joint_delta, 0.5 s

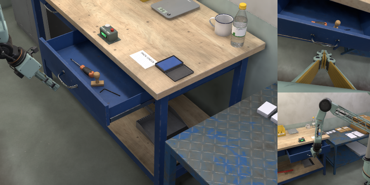R joints -54 59 114 72 -30 157, 610 522 51, 54 -8 -84, 2 -99 11, 0. Torso joints 221. Camera 17 -1066 1399, 42 63 -65, 83 -56 -1

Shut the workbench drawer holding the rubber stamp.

R522504473516510457501
